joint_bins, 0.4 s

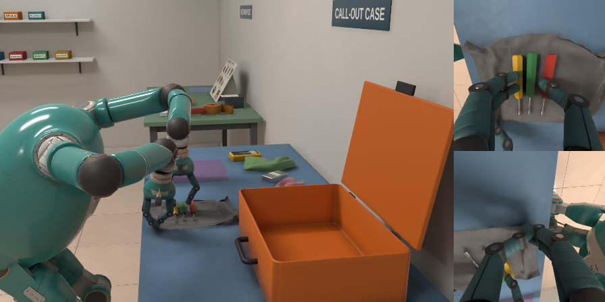R joints 84 96 -50 139 -72 77 66, 329 -223 824, -14 20 -97, -99 0 14, 0, tips 0 -3 145, 12 -4 144, -12 4 147. L joints 133 29 -87 97 -77 79 95, 410 -95 838, 0 0 -100, 100 -1 0, 30, tips 0 24 146, 12 -23 146, -12 -23 147. Torso joints 342. Base. Camera 346 -1591 1419, 13 95 -27, 99 -14 -1

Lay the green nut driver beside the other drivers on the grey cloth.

128 128 128 128 128 128 128 0 128 128 128 128 128 128 128 128 128 129 128 129 128 129 129 128 60 128 128 128 128 128 128 128 128 128 128 128 128 128
